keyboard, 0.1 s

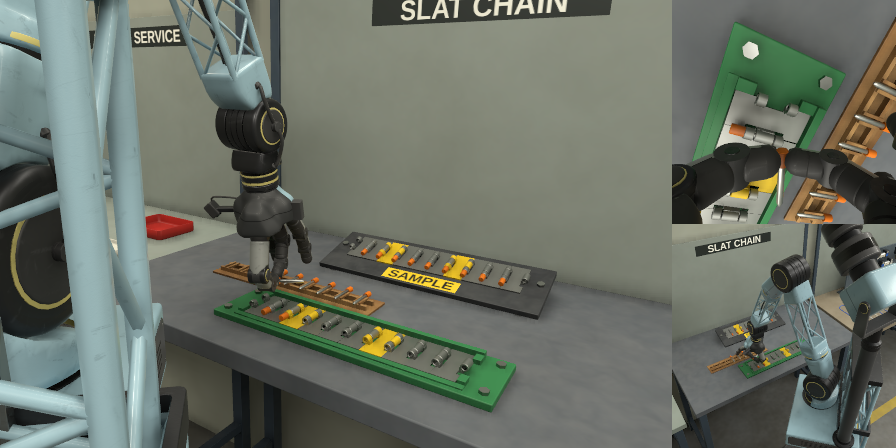R -99 331 837, 10 98 18, 21 -19 96, 2, tips 0 -15 158, 30 96 176, 0 11 160, -30 94 176. Camera 394, 1 26 96, 100 -2 0

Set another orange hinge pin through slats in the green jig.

> d1 r1 s7 q5 x2
